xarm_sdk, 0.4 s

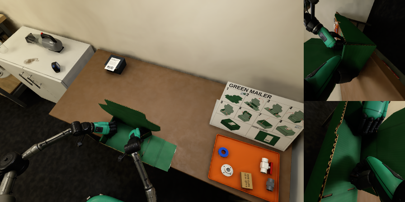R 624 -130 18, 24 -37 -90, 60 78 -17, 0, tips 13 35 124, 20 50 123, 4 49 125, -12 49 121, -28 51 109. L 647 84 28, 63 3 -77, 4 100 7, 6, tips 20 -51 123, 21 -71 125, 4 -72 125, -13 -72 122, -27 -74 109. Base. Camera 385 -350 1027, 44 20 -87, 30 -95 -7
right.set_servo_cartesian([623.5, -130.0, 17.8, -169.5, 24.0, 147.0])
right.set_gripper_position(0)
right.move_thumb(12.7, 35.5, 124.2)
right.move_index(19.7, 49.9, 122.9)
right.move_middle(4.4, 48.7, 124.6)
right.move_ring(-12.3, 48.8, 121.3)
right.move_little(-27.8, 51.2, 109.2)
left.set_servo_cartesian([647.1, 83.9, 27.7, 174.9, 39.1, 174.5])
left.set_gripper_position(50)
left.move_thumb(19.8, -51.0, 123.0)
left.move_index(21.1, -71.2, 124.6)
left.move_middle(4.4, -72.1, 124.7)
left.move_ring(-12.6, -71.6, 121.7)
left.move_little(-27.5, -73.7, 109.1)
base.move(0.0, 0.0, 0.0)

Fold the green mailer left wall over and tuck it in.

right.set_servo_cartesian([622.1, -132.5, 2.5, -168.3, 23.1, 147.5])
right.move_thumb(16.0, 49.2, 119.9)
right.move_index(20.0, 48.5, 122.8)
right.move_middle(4.5, 47.0, 123.7)
right.move_ring(-12.3, 48.6, 121.2)
right.move_little(-27.8, 51.0, 109.1)
left.set_servo_cartesian([648.0, 82.1, 13.0, 173.2, 45.6, 172.3])
left.set_gripper_position(0)
left.move_thumb(17.0, -66.0, 116.1)
left.move_index(21.0, -68.0, 123.7)
left.move_middle(4.4, -70.7, 124.4)
left.move_ring(-12.6, -72.0, 121.7)
left.move_little(-27.5, -74.1, 109.1)
base.move(-0.1, 0.0, 0.0)
